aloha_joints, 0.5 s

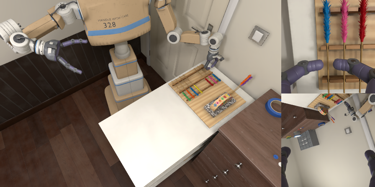R joints 74 67 -29 103 -73 39 6, 404 -251 491, 28 88 -38, -85 41 33, 126, tips 0 -74 146, 0 74 147. L joints 24 11 46 84 -19 -99 76, 391 544 58, 19 5 -98, 25 -97 0, 14, tips 0 16 130, 0 -15 130. Torso joints 586. Base. Camera 1042 -173 1062, -52 15 -84, 33 94 -4
[0.417, 0.192, 0.797, 1.474, -0.326, -1.734, 1.329, 0.11, 0.000, 0.016, 0.130, 0.000, -0.015, 0.130, 1.289, 1.163, -0.500, 1.793, -1.268, 0.674, 0.098, 1.00, 0.000, -0.074, 0.146, 0.000, 0.074, 0.147, 0.586, 0.000, 0.000, 0.000]

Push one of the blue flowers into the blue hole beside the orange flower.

[0.406, 0.205, 0.781, 1.432, -0.326, -1.709, 1.327, 0.11, 0.000, 0.016, 0.130, 0.000, -0.015, 0.130, 1.290, 1.163, -0.500, 1.793, -1.268, 0.674, 0.099, 1.00, 0.000, -0.074, 0.146, 0.000, 0.074, 0.147, 0.586, 0.000, 0.000, 0.000]
